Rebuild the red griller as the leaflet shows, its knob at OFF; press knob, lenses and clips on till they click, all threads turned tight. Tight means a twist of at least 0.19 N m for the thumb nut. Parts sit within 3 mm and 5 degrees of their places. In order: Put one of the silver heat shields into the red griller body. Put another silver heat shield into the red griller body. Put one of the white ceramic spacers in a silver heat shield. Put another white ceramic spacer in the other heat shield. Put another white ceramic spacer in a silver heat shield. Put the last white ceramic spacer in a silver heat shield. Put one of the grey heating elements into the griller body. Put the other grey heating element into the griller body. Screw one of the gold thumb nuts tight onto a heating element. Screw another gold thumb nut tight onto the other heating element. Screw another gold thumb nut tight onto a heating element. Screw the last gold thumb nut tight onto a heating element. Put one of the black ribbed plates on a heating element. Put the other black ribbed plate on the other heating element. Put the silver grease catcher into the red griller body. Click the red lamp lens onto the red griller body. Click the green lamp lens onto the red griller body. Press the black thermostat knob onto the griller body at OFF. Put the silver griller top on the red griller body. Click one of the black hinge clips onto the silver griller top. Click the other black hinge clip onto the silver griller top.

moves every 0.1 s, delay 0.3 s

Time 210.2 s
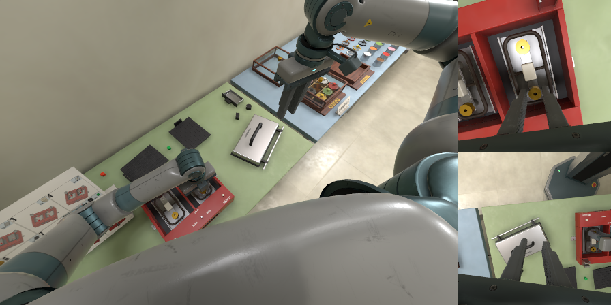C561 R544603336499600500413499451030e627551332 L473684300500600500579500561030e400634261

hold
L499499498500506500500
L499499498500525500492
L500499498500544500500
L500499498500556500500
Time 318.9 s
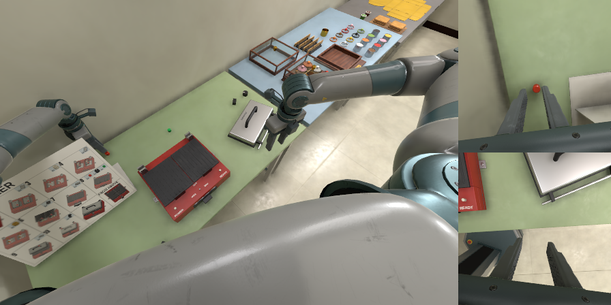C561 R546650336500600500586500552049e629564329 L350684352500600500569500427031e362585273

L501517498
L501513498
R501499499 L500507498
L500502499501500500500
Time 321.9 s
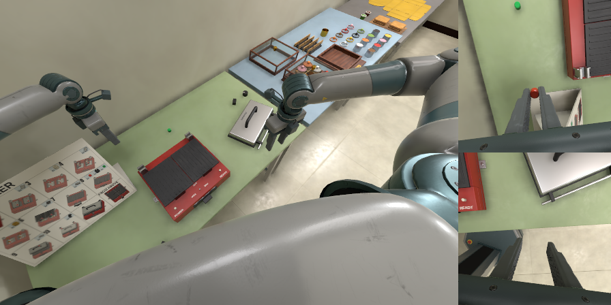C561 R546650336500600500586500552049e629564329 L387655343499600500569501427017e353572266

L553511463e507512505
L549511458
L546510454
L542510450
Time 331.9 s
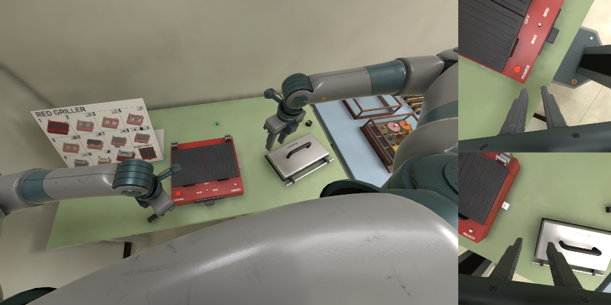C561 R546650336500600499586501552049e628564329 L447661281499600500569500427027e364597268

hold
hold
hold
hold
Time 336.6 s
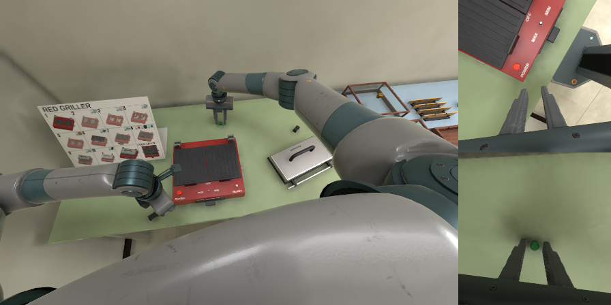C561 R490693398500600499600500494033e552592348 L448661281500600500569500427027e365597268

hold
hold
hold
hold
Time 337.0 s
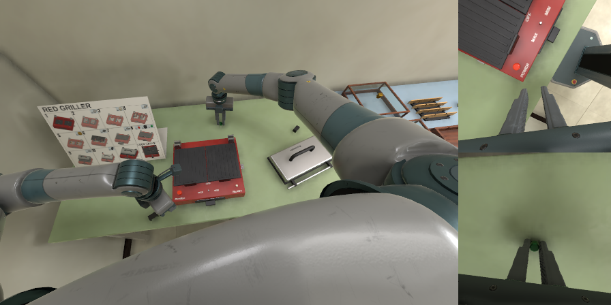C561 R490694398500600499600500493017e552593348 L448661281500600500569500427027e365597268

hold
R501488499
R501476499
R501459499
R501448497
R502443490
R504446481
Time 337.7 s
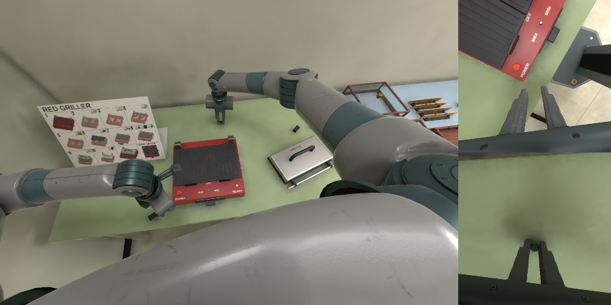C561 R490690398500600500600500493017e553591349 L448662281500600500569500427027e365597268

R508459466
R511473453
R512487443
R513495439
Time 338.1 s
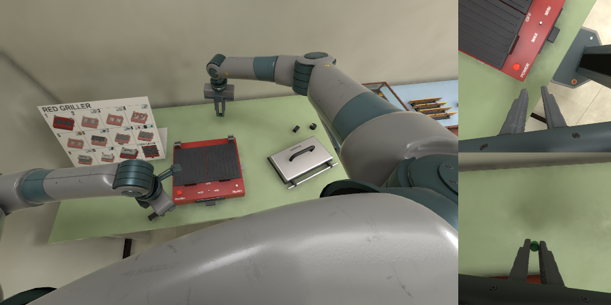C561 R491672395499600500600501493017e562581353 L448662281500600500569500427027e365597268

R513499437
R513501437499499499500
R513501437
R513501437
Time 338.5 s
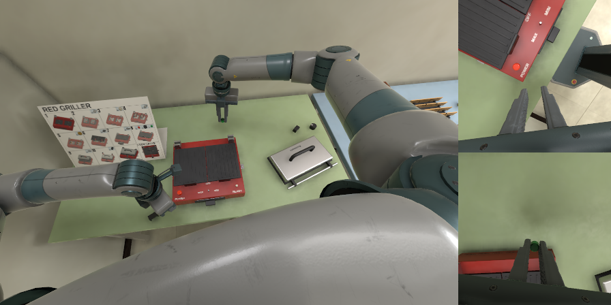C561 R494664377499600501600501493017e574578352 L448661281500600500569500427027e365597268

R513500437499500500500
R513500437
R513500437
R513500437
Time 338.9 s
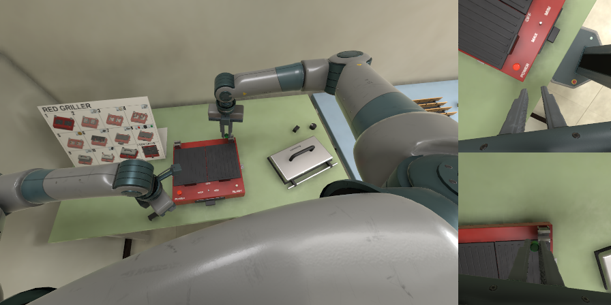C561 R499665355500600501600500494017e582580350 L448661281500600500569500427027e365597268

R513500439
R513501440
R512503443
R511506448e493518494
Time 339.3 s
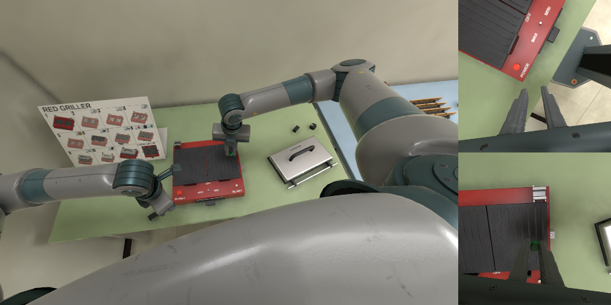C561 R503665333500600501600501493017e586584347 L448661281500600500569500427027e365597268

R508513460
R506519472
R503520484
R501517493
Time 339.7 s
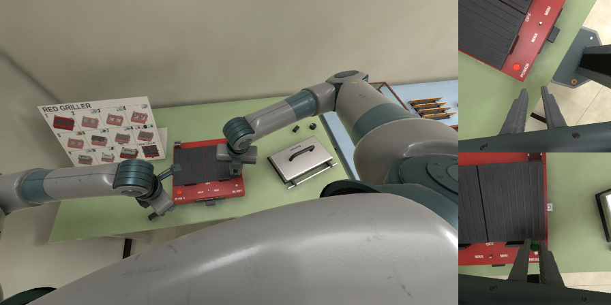C561 R508666312500600500600500493017e585591345 L448661281500600500569500427027e365597269

R501510498
hold
hold
hold
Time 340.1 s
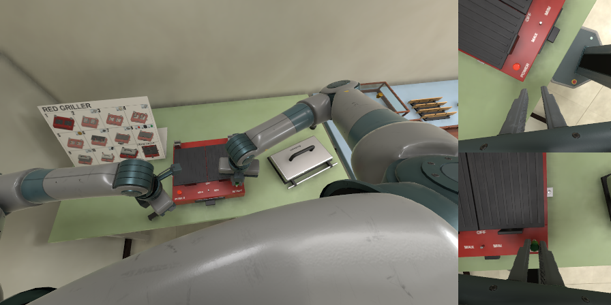C561 R509673305500600500600500493017e585597342 L448661281500600500569500427027e365597269

hold
hold
R500500499
R499500499
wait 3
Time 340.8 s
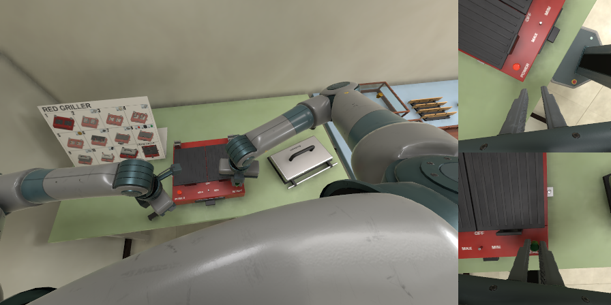C561 R509674305500600500600500493017e585598342 L448661281500600500569500427027e365597269

hold
R500500498
R500501498
R500503498
R500504498
R500505499
R501505499
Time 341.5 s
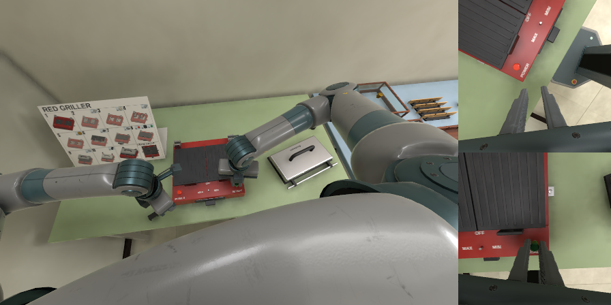C561 R509674305500600500600500493017e584598342 L448661281500600500569500427027e365597269

R501506499
R501505499
R500504499
R500503499
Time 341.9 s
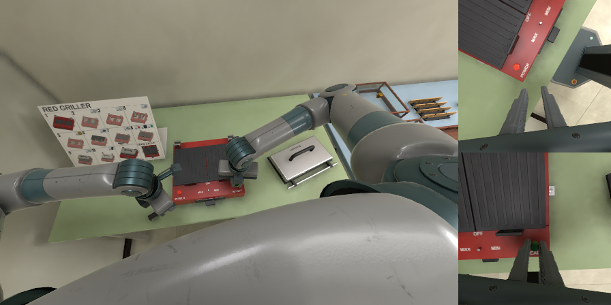C561 R509676305500600500600500493017e585599341 L448661281500600500569500427027e365597269

hold
hold
hold
R500500499
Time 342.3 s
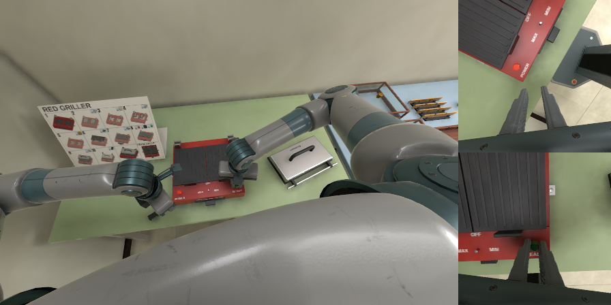C561 R509678305500600500600500494017e585600341 L448661281500600500569500427027e365597269

R500502499
R500503499
R500505499
R500507499
R500508499
R500508499
hold
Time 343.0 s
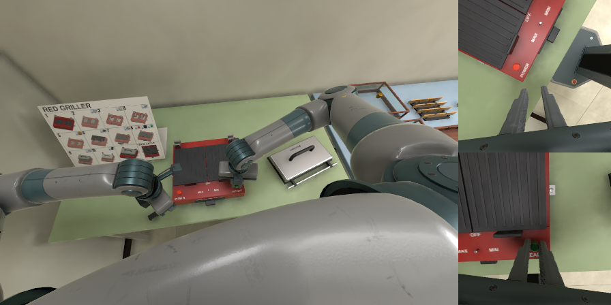C561 R509678305500600500600500494017e585600341 L448661281500600500569500427027e365597269

hold
hold
R500503499
R500501499
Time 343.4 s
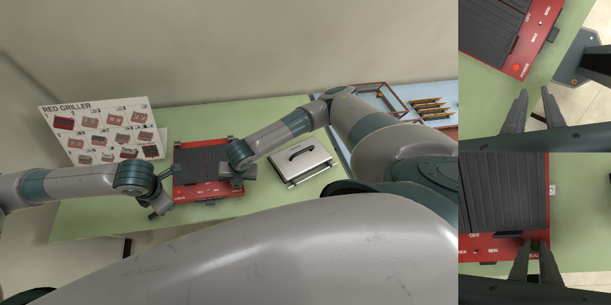C561 R509679305500600500600500493017e584600341 L448661281500600500569500427027e365597269

R500499499
R500497499
R500496499
hold
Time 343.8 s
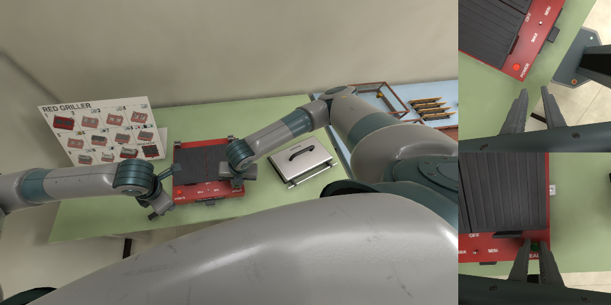C561 R509679305500600500600500493017e585600341 L448661281500600500569500427027e365597269

hold
R500499499
hold
hold
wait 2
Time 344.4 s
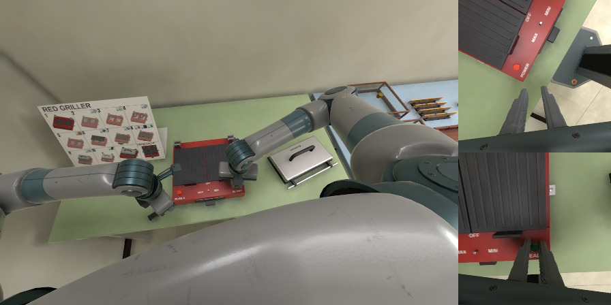C561 R509679305500600500600500493017e585600340 L448661281500600500569500427027e365597269

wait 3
R500499499500500500510 L494501498500501500500
L486504497500502500503
L473514495500504500500
R500497499 L462525492500505500500
R501487499 L457533491500506500500
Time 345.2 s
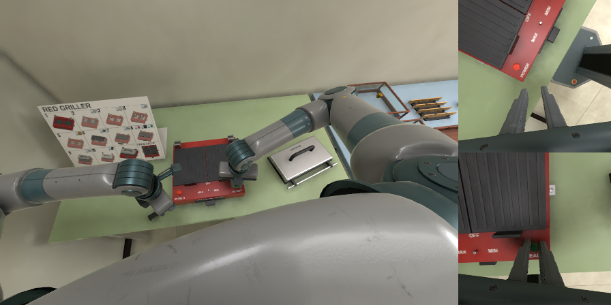C561 R509679305500600500600500493021e584600340 L447661281500600500568500427027e364596268

R503474500 L457535492501506500504
R512465508500502500500 L462535493501505500500
R523464518500504500503 L469532494501504500500
R536476529500507500500 L480526496
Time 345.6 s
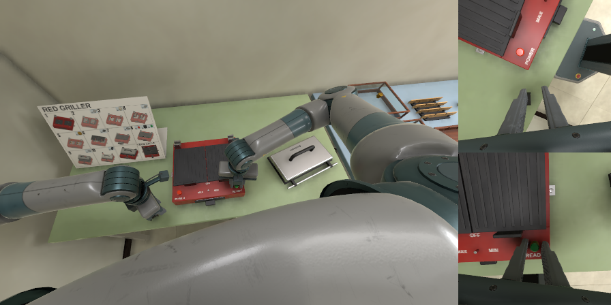C561 R509678305500600500600500493027e585600341 L436669279500600499564500423030e355594255

R545489536500508500504 L490518498500502500500
R551500540500509500500 L497510499
R552504541500510500506
R552505541501510500500
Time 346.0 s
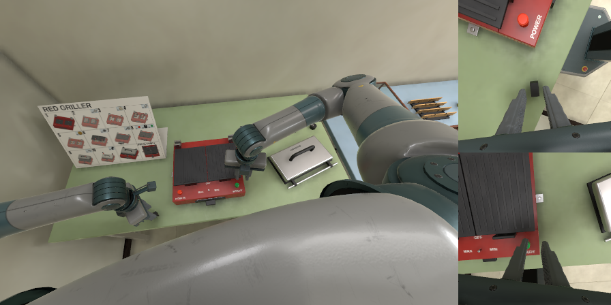C561 R516666311500600500599500489027e595590343 L424682277500600500560500420034e350592243

R551505542501510500500e548473475
R551505542501510500500
R551505542500510500503
R551505541500509500500
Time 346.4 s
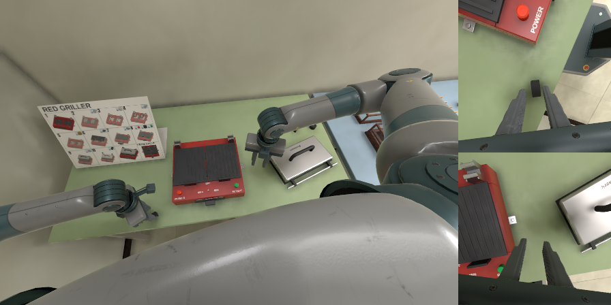C561 R534667326500600500597500477033e616581334 L422684277500600500559500419034e349593242

R551505541501509500500
R551505541501509500500
R551505541501510500504
R550505541500510500500
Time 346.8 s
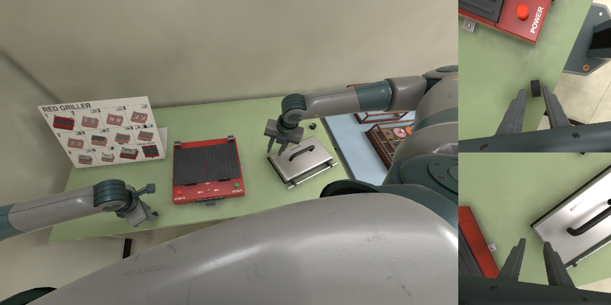C561 R553669341500600500594500465036e631572325 L422684277500600500559500419034e349593242

R550504542501510500500
R551504542501510499500e506492495
R551505541501510499503
R551505541501509499500
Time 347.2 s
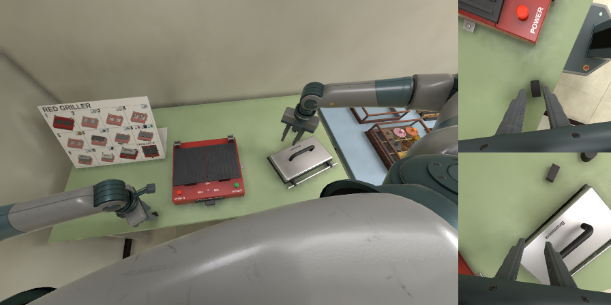C561 R571671357499600500589501454040e638568318 L422684277500600500559500419034e349593242

R550504541501509500500
R550504541501509500500
R548505540501510500503
R543507536501509499500
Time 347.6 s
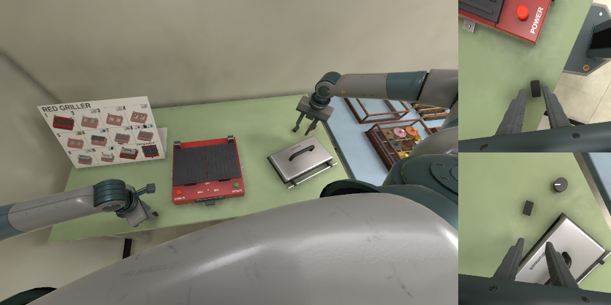C561 R590673372500600500583500444043e640565316 L422684277500600500559500419034e349592242

R537509531501507499500
R526510521501505499500
R515510511 L499500498
R506507504
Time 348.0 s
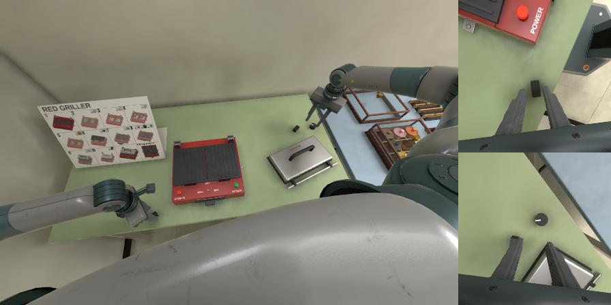C561 R607676387499600500575501434046e638567318 L422684277500600500559500419034e349592242

hold
hold
hold
R499499499500500500500
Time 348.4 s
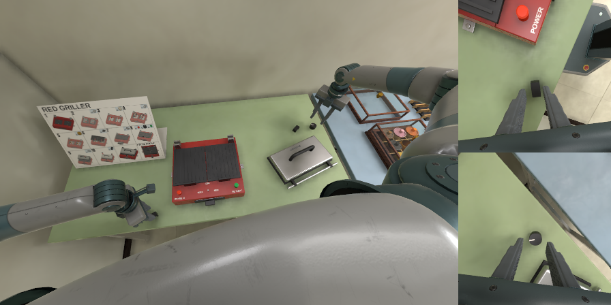C561 R615680393499600500572501431046e635570320 L422684277500600500559500419034e349592241

hold
hold
R499498498
hold
R499503498
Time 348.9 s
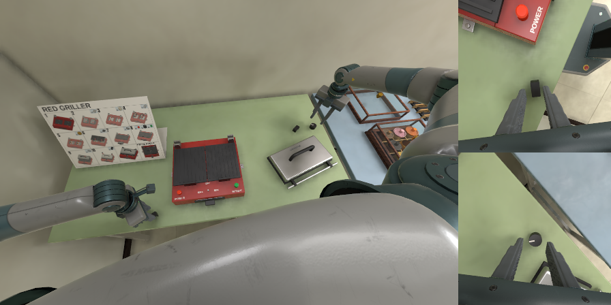C561 R615680393500600501572501431046e635570321 L422684277500600500559500419034e349592241

R499512497
R499521496
R500525497499501499500
R500524498e487512509
R499521498
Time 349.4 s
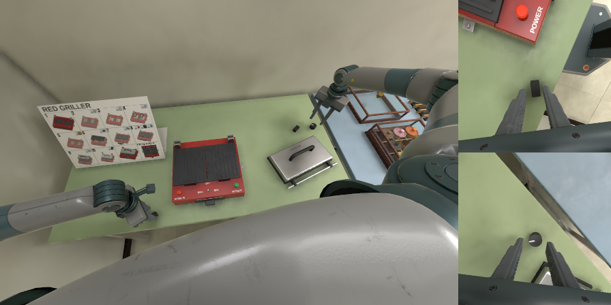C561 R615682393500600501572501431046e634571321 L422684277500600500559500419034e349592242

R500515498
hold
hold
hold
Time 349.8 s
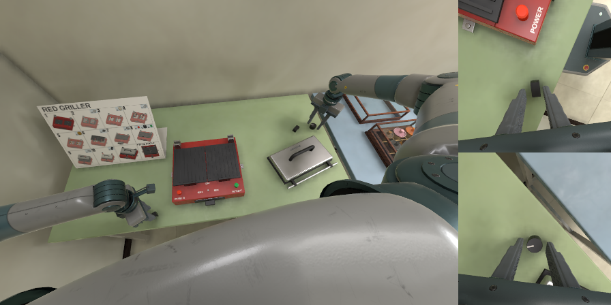C561 R615691392500600500572500430046e631575323 L422684277500600500559500419034e349592241

R499498499501500500460
R499498499500500500460
R499499499500500500465
hold
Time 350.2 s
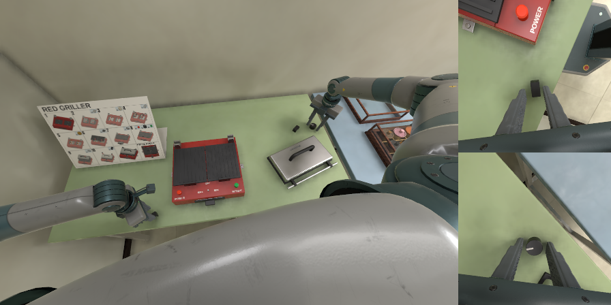C561 R615693392500600500572500430046e630577324 L422684277500600500559500419034e349592241

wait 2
R495490496
R489481492500502500500
R476475482500505500500
R462475472500508500500
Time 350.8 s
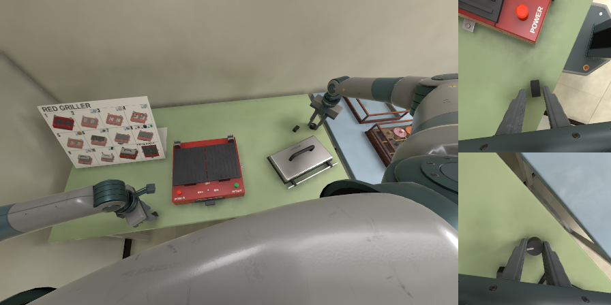C561 R615693392500600500572500430031e630577324 L422684277500600500559500419034e349592241

R451479465500510501500
R447483462500511501500
R445486461499511501500
R445487462499511500500
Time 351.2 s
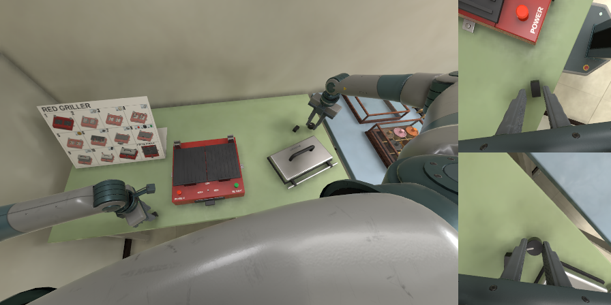C561 R607686387501600500568500427031e634572321 L422684277500600500559500419034e349592241

R445487462499512500500e495499506
R445487461500512501500
R445486461500512501500
R446487460499511501500
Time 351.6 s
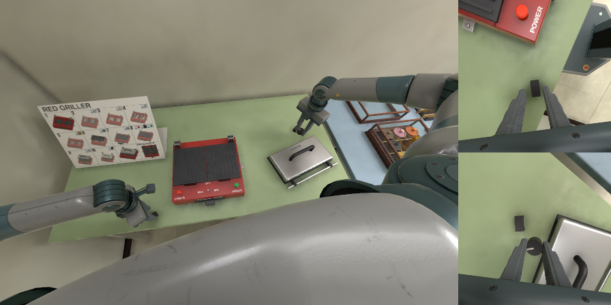C561 R588681374500600500557500418031e637570319 L422684277500600500559500419034e349592242

R445487461499511500500
R445488461499511500500
R445487462500512500500e475513520
R446487462500512500500e471514522
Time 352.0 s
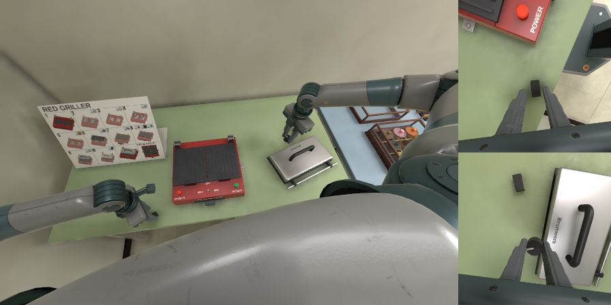C561 R568676360500600501544501410031e634571322 L422684277500600500559500419034e349593242

R446487461500512500500
R446487461500511501500
R446487461500511501500
R446488461500511500500
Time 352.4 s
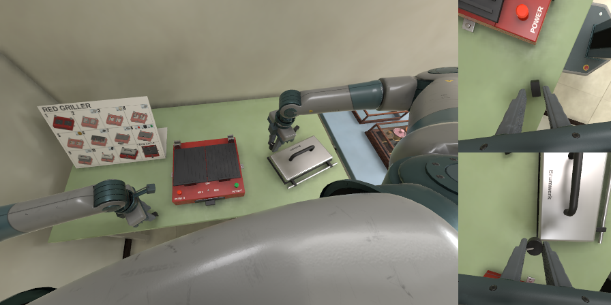C561 R548672346500600500531500405031e626576328 L422684277500600500559500419034e349593242

R446488461499512500500e446523523
R445487462499512500500e442522522
R446487462500511500500e438522519
R446487461500511500500e434524515
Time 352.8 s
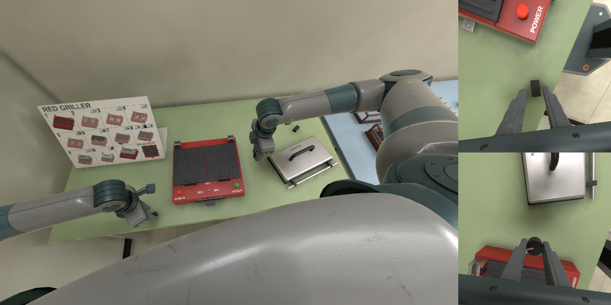C561 R528668333500600501517501401031e612584336 L422684277500600500559500419034e349593242

R447488461500511500500e432523511
R447488462500511501500
R448490463500511501500
R451494464500511501500
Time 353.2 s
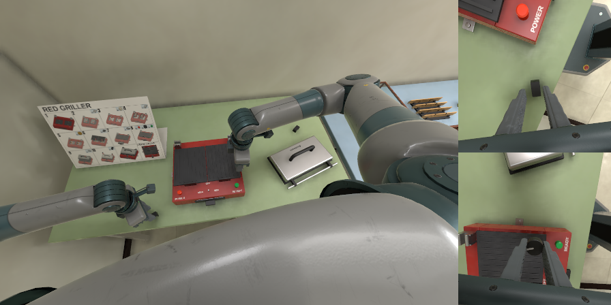C561 R509663319500600500502500400031e589592343 L423684277500600500559500419034e350593241

R458504469500509500500
R468514476500507500500
R481524485
R491529493500502501500
